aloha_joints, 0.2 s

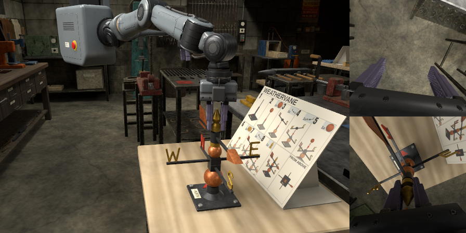R joints 29 108 -128 35 23 69 -122, -65 -919 228, 0 0 -100, 68 -74 0, 26. L joints 85 -19 11 14 -57 -101 -131, 662 -28 295, 3 -7 -100, -42 -91 5, 94. Torso joints 483. Base. Camera -629 -1384 480, 63 71 -30, 75 -66 1
[1.487, -0.328, 0.198, 0.237, -0.998, -1.770, -2.283, 1.00, 0.497, 1.885, -2.238, 0.614, 0.410, 1.206, -2.123, 0.27, 0.483, 0.000, 0.000, 0.000]

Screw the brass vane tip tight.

[1.487, -0.328, 0.198, 0.237, -0.997, -1.770, -2.285, 1.00, 0.444, 1.907, -2.131, 0.669, 0.241, 1.195, -1.812, 0.00, 0.483, 0.000, 0.000, 0.000]
